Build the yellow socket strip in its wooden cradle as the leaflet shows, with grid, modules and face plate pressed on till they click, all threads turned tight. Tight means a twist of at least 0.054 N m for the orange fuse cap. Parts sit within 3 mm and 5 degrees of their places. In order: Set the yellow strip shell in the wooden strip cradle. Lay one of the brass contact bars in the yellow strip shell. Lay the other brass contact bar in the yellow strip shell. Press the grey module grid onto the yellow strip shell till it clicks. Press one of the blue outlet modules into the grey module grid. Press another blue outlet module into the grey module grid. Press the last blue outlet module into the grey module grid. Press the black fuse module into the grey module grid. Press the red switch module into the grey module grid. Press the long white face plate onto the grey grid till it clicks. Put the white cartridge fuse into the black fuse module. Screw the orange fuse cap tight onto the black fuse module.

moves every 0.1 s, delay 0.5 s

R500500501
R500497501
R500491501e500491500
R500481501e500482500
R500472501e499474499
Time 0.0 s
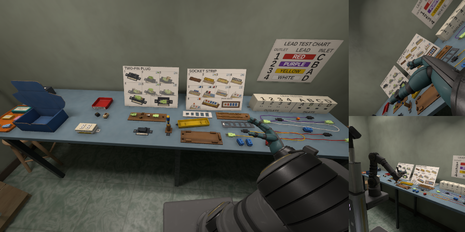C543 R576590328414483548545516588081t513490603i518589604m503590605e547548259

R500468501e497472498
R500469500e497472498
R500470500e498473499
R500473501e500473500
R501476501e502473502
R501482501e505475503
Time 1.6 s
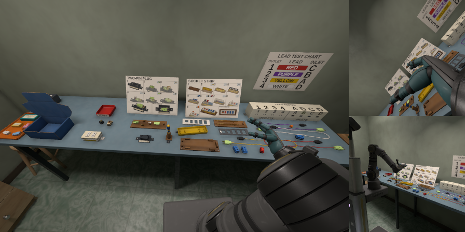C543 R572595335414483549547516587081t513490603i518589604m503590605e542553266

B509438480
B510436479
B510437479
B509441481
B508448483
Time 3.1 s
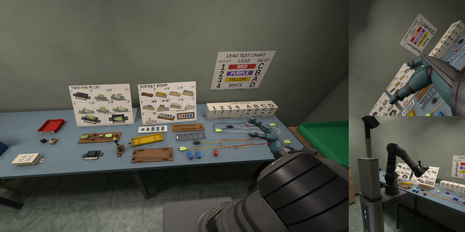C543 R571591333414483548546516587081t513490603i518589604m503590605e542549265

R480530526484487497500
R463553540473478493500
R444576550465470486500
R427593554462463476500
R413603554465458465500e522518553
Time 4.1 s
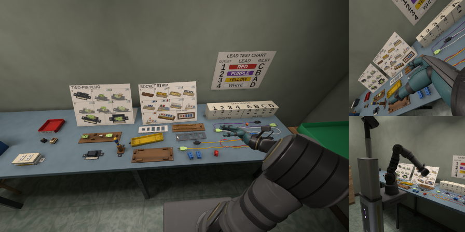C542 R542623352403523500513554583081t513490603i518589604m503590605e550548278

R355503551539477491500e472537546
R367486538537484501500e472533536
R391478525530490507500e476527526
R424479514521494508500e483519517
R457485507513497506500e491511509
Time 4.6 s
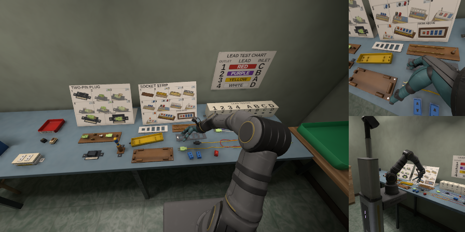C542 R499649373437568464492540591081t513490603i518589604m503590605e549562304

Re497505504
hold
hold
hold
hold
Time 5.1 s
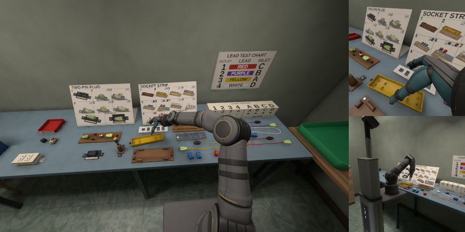C542 R457644385438577482475502597081t513490603i518589604m503590605e540572315

hold
hold
R501499499
hold
hold
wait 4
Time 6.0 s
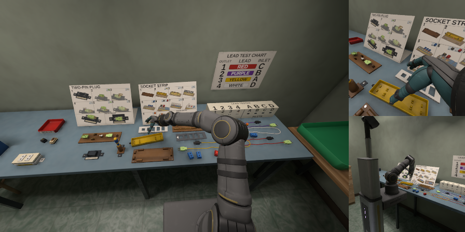C542 R456643385437576484475500597081t513490603i518589604m503590605e540573315

R502507500t500505501i500495501m500495500
R503516500
R505531499t500504501m500495500
R506542499500501500500t500505501i500497501m500499500
R505548498t500501500i500499500m500499500
R502547498i500501500
R496541497i500501500
R491533497t500499500i500501500
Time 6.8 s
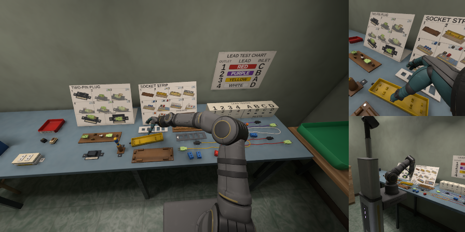C542 R457649385437576484475500597078t513494604i518584605m503585605e541576317

R488525496
R488519496
R491513497
R493508499
hold
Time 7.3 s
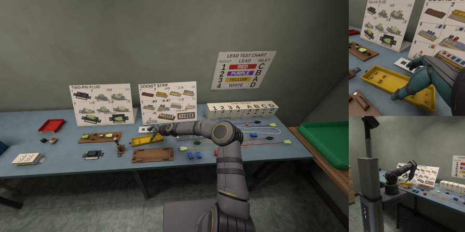C542 R456667384437576485476500597077t513495604i518584606m503584605e543588322

hold
hold
hold
hold
hold
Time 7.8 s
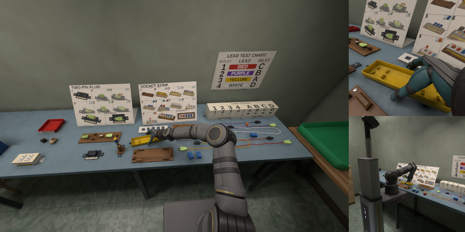C542 R452671383437576485476500597077t513495605i518584606m503584605e540593324

hold
Rt500505500i500496500m500495500
hold
Rm500495500
Rt500504500i500497500m500495500
Rt500504500i500497500m500495500
Rt500504500i500497500m500495500
Rt500504500i500497500m500495500
Rt500504500i500497500m500495500
Rt500504500i500497500m500495500
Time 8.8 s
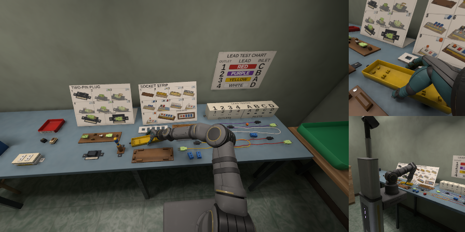C542 R452671383437576485476500597067t513500605i518580606m504579605e540593324

Rt500499500i500497500m499500500
Ri500497500m500501500
Ri500497500
Ri500497500
Ri500501500
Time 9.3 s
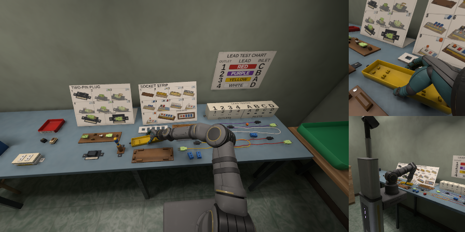C542 R452671383437576485476500597056t513504605i518574606m503572605e540593324

Rt500511500i500495500m500496500
Rt501522498i500489499m500493499
Rt501529496i500482498m500490498
hold
Rt502528495i499480497m500488498
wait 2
Ri500481497
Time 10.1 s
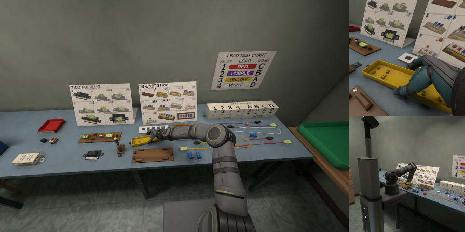C542 R452671383437576485476500597053t513507605i518571606m503572605e540593324

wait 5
R501496500
R501491499
R502483498500501500500
R503476495
R506470488500502500500
R510469479500504500500
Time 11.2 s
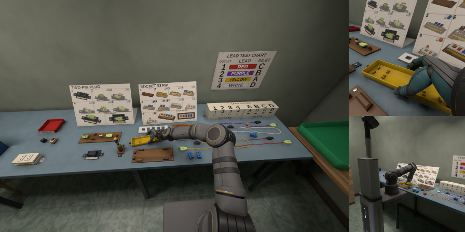C542 R452671383437576485476500597052t513506605i518571605m503571605e540592324

R515475468500506500500
R519483458500508500500
R522493452499508500500
R523499450500509500500e517476481
R521506456500508500500e514486487
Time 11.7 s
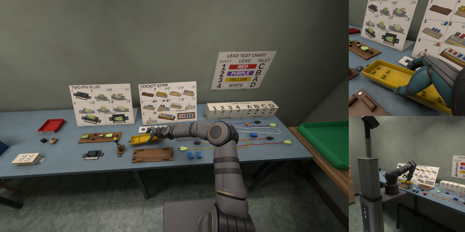C542 R453663381437576486477500597052t513506605i518571605m503571605e541583321

R517511464500506500500e511494493
R511514476499504500500e508503499
R507513485e504506502
R504509493e502505503
Re501502502
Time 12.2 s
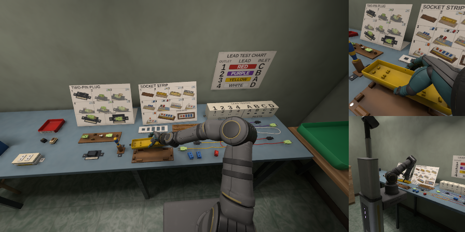C542 R461658364436576493489499599052t513506605i518571605m503571605e548572313

hold
hold
hold
hold
hold
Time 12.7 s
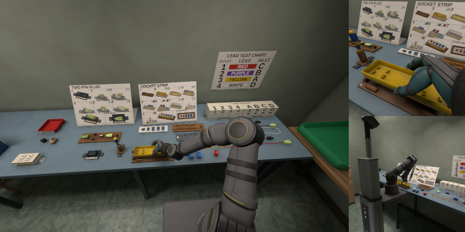C542 R465663355436576496494500600052t513506605i518571605m503571605e550573313

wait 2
R500501500501500500500
R500504500
R500508500
R500510501501499499500
R501512501
R501511501
R501509500500500500500
R500506500
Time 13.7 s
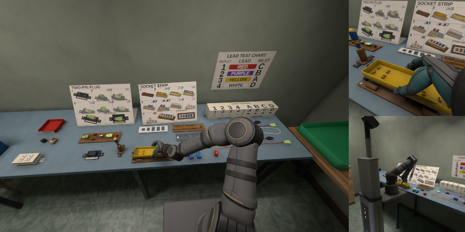C542 R465664355436577496494499600052t513506605i518571605m503571605e550574314

hold
hold
R501500500
R501500500
hold
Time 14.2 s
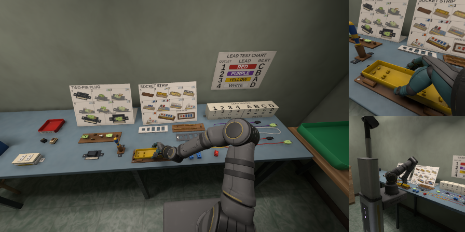C542 R465669355436577496493499600052t513506605i518571605m503571605e550578316

hold
Rt500515499i500491499m500495499
Rt499500500i500499500m500499500
Rt500499500i500501500m500501500
Rt500499500i500502500m500502500
Rt500499500i500502500m500502500
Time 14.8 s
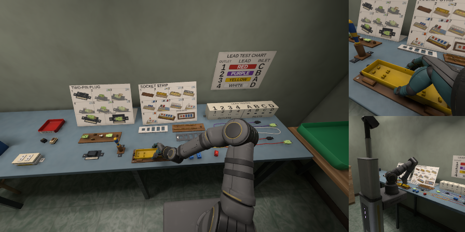C542 R465669355436577496493499600055t513504605i518571605m503571605e550578316

Rt500498500i500503500m500503500
Rt500494500i500507500m500507500
Rt500495500
Rt500497500
hold
R502498500
R504495500
R508490500
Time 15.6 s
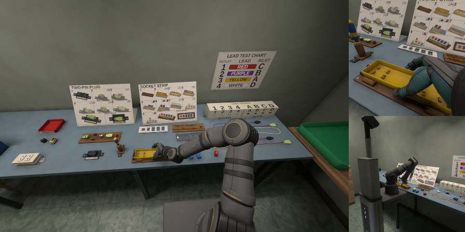C542 R465669355436577496493499600065t513500605i518577605m503577605e550578316

R513484501
R515482501
R514484501
R510489501
hold
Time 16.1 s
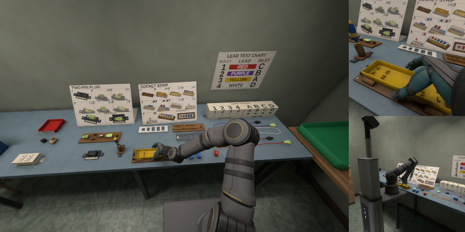C542 R466668355436577496493499600069t513498605i518580605m503580605e551577315

hold
hold
hold
Rm500499500
Rt500498500i499503500m500490499
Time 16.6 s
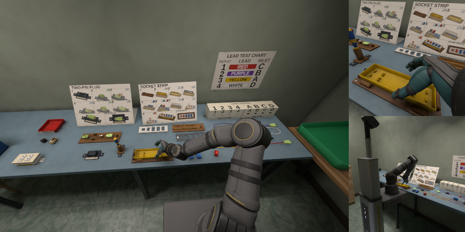C542 R470663356436577496493499600069t513498605i518580605m503580605e554572311

Rt500495500i497506500m501467485
Rt500493499i496508499m501461469
Rt500493499m502468464
Rm501486474
hold
Ri499501500m500498494
Rm500500496
R502498502500500499500t500510501i499495501m500501496
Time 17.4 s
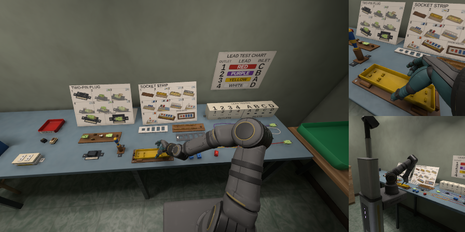C542 R470663356436577496493499600060t513492604i514588604m504540578e555572311

R506494506501501498500t500515501i499490501m500501498
R514491516502501494500t500515501i500488501
R525491527503501490500t500513500i500491499
R535492538504501485500t500513500i500492499
R542494545505502482500t500514500i500490500
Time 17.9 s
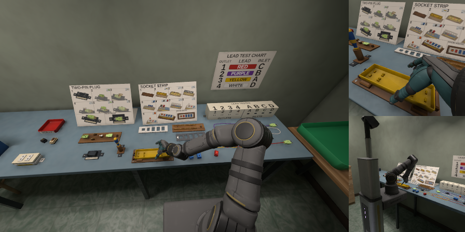C542 R471662356437577496493499600058t513491604i513586605m505536563e555572311

R545495549506502481500t500513500i500488500
R546497551506502480500t500509500i500488500
R546498551506502480500t500508500i500488500
R546498551507503480500t500502499i500494499
R546498551507503480500t501516495i502483495m500500498
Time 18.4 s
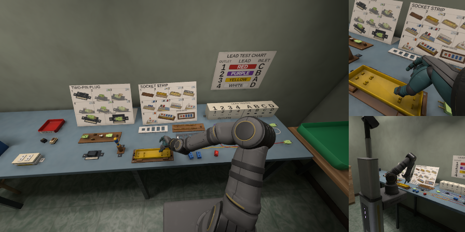C542 R479660365446584500494496600031t513511604i513572605m505537563e550565306

R546498551507503480500t500502500i500497500m501500500
R544501548506502480500t501509498i502490498m500500499
R539506542505502482500t499494502i499506502m500500501
R531511533504501486500t500504499i500496499
R521514522503501491500t500495502i499505502
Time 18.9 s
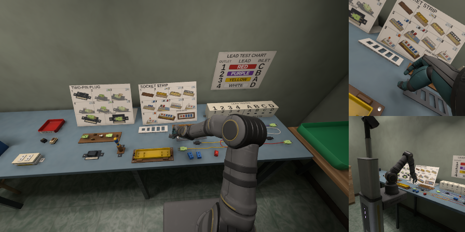C542 R499660386471595508495490599011t513523604i513556605m505537562e539563307

R512513512502501495500t500497501i499503501
hold
hold
hold
R501500500
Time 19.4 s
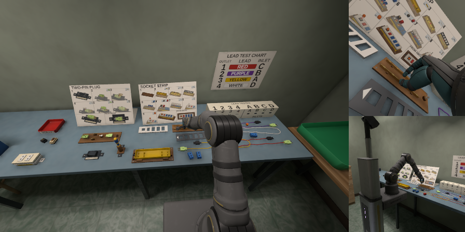C542 R516662403496599516494484599001t513529603i513550604m505537562e530569312

hold
hold
hold
hold
hold
R500504501
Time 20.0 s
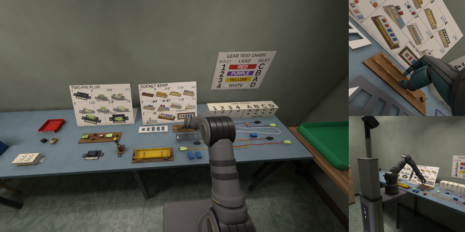C542 R518664405499599517494483598007t513526604i513553605m505537562e529570314

R500508502
R500514503
R500516504
R500515503
R500511502
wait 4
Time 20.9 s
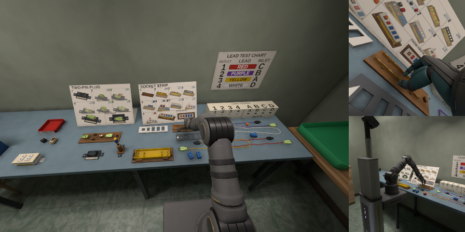C542 R518670407499599517494483598007t513526604i513553605m505537562e530574316

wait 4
Rt500504500i501495500
hold
Rt500505500
Rt500504500i500495500
Rt500504500i500496500
Rt500504500i500495500
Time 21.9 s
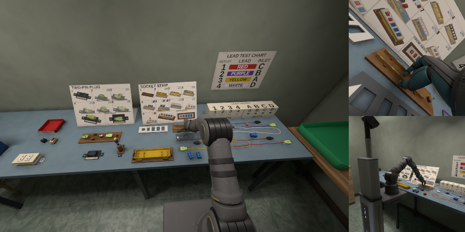C542 R517671407499599517494483598006t513526604i513552605m505537562e530575317

Rt500504500i501495499
Rt500503499m500500499
Rm500500498
Ri500497499m500500497
hold
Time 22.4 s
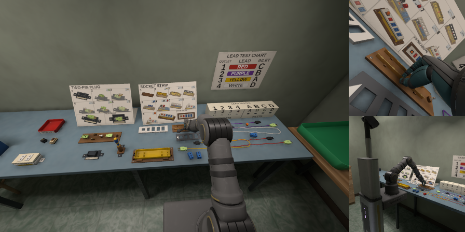C542 R517671407499599517494483598000t513532605i513546606m505537562e530575317

Rm500500498
hold
hold
R501498500
R500495500
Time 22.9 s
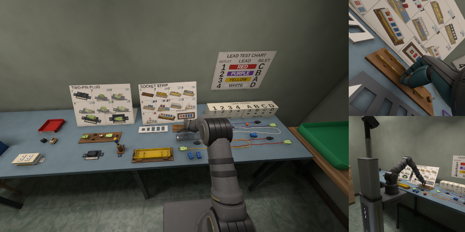C542 R517671407499599517494483598000t513532604i514545606m505537560e530575317

R498487498
R494479494
R486473487
R477473478
R466479468
R459487461
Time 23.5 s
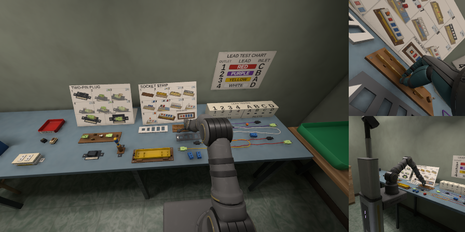C542 R517670407499599517494483598000t513532604i514545606m505537559e529574316

R455494457
R453498455
R453500454
R452500454
R453500454
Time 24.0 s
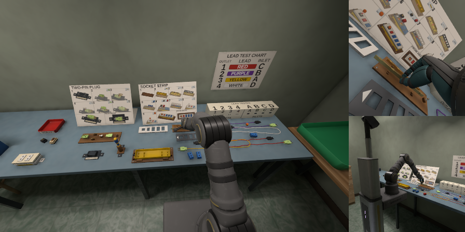C542 R507661397499598517494483598000t513532604i514545606m505537559e521565307

R452500454
R452500454e466500458
R453500455
R457504459
R463508465
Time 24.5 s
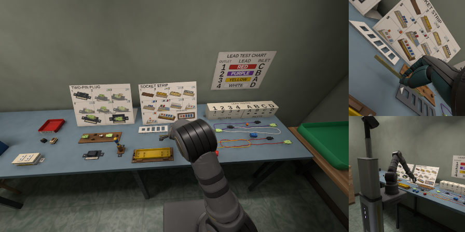C542 R489660381499598517494483598000t513532604i514545606m505537559e505561294

R474510475
R484511484
hold
hold
hold
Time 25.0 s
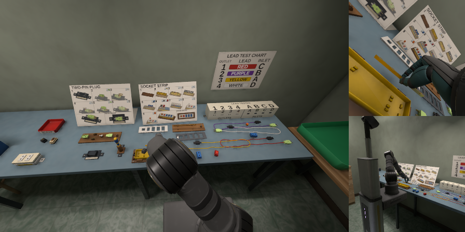C542 R470661363499598517494483598000t513532604i514545606m505537559e493561279

hold
hold
hold
hold
R501501501498502500500
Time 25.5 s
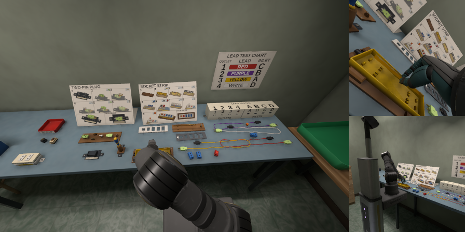C542 R465664358499599517494483598000t513532604i514545606m505537559e490563277

R501502501497503500500
R500505502496505500500
R500507501495505499500t501503499m500500499
R500508501e498504507
R501507500
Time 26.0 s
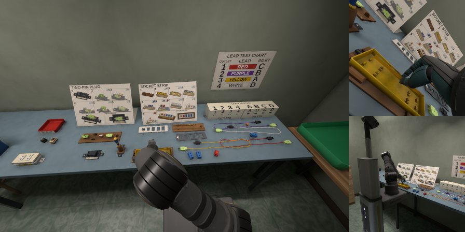C542 R465664357499599517494483598000t513532604i514545606m505537559e490563277

hold
hold
hold
hold
hold
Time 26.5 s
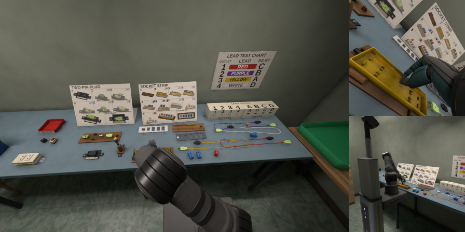C542 R464667358501599512500488599000t513532604i514545606m505537558e489564279

hold
hold
R501500501500499500500
R501500501500498500500
hold
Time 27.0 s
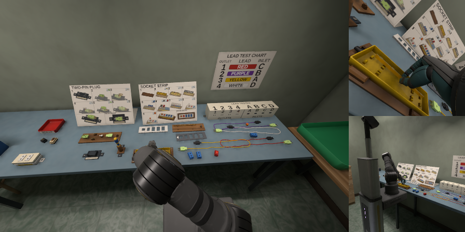C542 R464668358501599511500489599000t513532604i514545606m505537558e489565279

R500501500
R501502500
R501503500
R501503501
R501503501
R501503501
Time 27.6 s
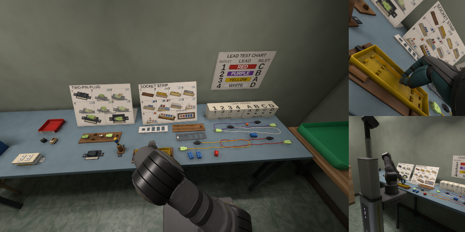C542 R464668358501599511498489599000t513532604i514545606m505537558e488565279

R501502500
hold
hold
R501500500
hold
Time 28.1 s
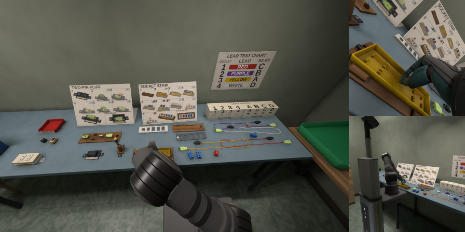C542 R464669358501599511498489599000t513532604i514545606m505537558e487567279

hold
hold
Rt500501499i500499499
Rt500499500i500499500
Ri500501500
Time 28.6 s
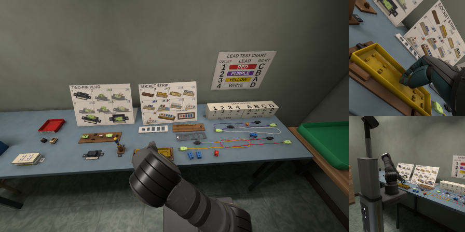C542 R464670358501599511498489599000t513532604i514545606m505537558e487567278

Rt500498500i500502500
hold
R501499499
Rt500501500
R501498500
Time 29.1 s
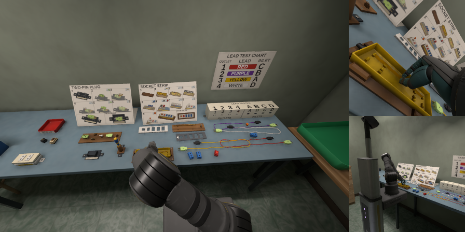C542 R464670358501599511498489599000t513531604i514546606m505537558e487567278

R501496500i499501500
R501494500
R501492500m500500502
R501489500i500501500m500499503
R501487501
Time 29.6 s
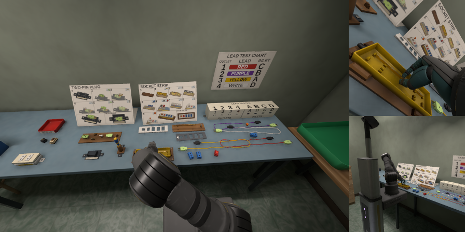C542 R464669357501599511498489599000t513530604i514547606m505537558e487567278

R501485501m500500502
R501487500m500500502
R501491500
Rm500500501
hold
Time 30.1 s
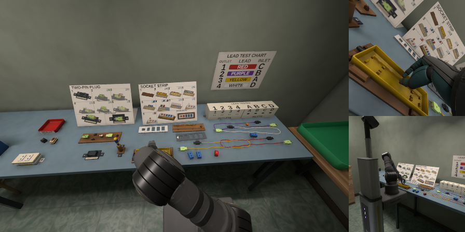C542 R464666357500599512498488599000t513530604i513548606m505536560e490564279

hold
R501503501502498500500
R501507501504497501500
R501510501505497501500
R500512501504497501500
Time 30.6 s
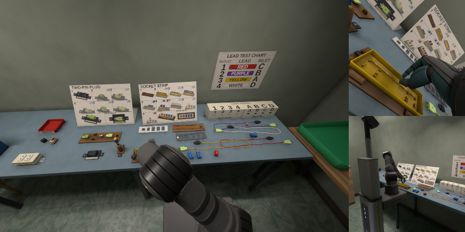C542 R464663357501599511498489599000t513530604i513549606m505536562e493561279

R501512501
R501511501
R501509500
R501506500
hold
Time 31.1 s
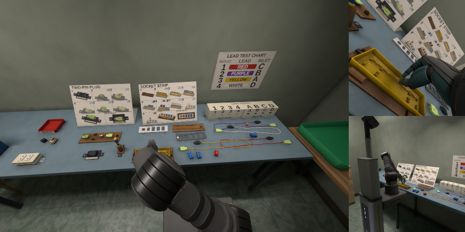C542 R464666358499599516495484599000t513530604i513549606m505536562e488565276

hold
hold
R501500501
hold
hold
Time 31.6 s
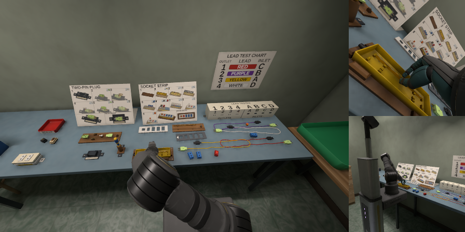C542 R464669358499599517494483598000t513530604i513549606m505536562e486567277

Rt500501500i500498500
Rt500504500i501495500
Ri501495500
Rt500504500i501495499
Rt500502499
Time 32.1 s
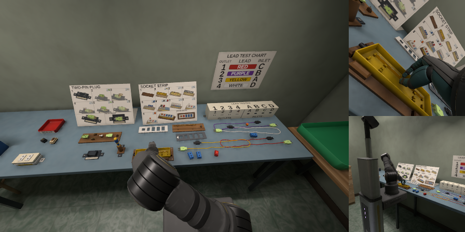C542 R464669358499599517494483598000t513530604i513548606m505536562e486567277

Rt500503499i500496498m500500498
hold
Rm500500497
hold
hold
